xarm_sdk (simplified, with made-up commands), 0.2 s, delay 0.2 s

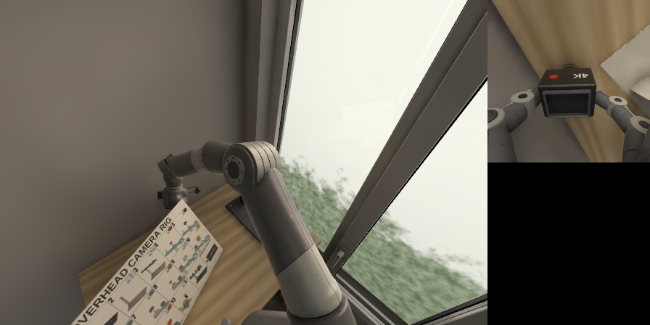R 527 494 80, -3 15 -99, -94 -35 -3, 70, tips 0 -48 176, 30 125 157, 0 45 178, -30 125 157. Base. Camera 25 163 830, 76 5 -65, 7 -100 0
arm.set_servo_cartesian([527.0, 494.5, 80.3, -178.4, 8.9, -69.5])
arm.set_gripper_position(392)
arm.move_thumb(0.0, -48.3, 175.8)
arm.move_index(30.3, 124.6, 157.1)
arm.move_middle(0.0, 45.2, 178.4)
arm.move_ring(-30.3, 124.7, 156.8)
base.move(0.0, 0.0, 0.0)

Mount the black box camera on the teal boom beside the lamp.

arm.set_servo_cartesian([526.6, 494.4, 80.3, -178.4, 8.9, -69.6])
arm.set_gripper_position(289)
arm.move_thumb(0.0, -21.8, 169.8)
arm.move_index(30.3, 115.2, 164.5)
arm.move_middle(0.0, 6.5, 167.2)
arm.move_ring(-30.3, 115.4, 163.9)
base.move(-0.2, 0.0, 0.0)
